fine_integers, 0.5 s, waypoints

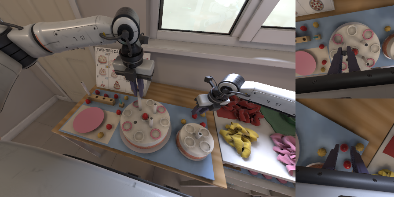R 531 -176 72, 20 7 -98, 34 -94 0, 36. L 437 141 235, 13 0 -99, -1 -100 0, 15. Base. Camera 146 20 554, 64 17 -75, 26 -97 0
53080,-17564,7209,-30461,-5258,-3231,3554,43716,14062,23519,31348,-198,2038,1466,0,0,0

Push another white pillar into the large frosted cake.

53087,-17560,7174,-30461,-5257,-3228,3553,43753,14086,17016,31355,-189,2025,0,8,-2,-5
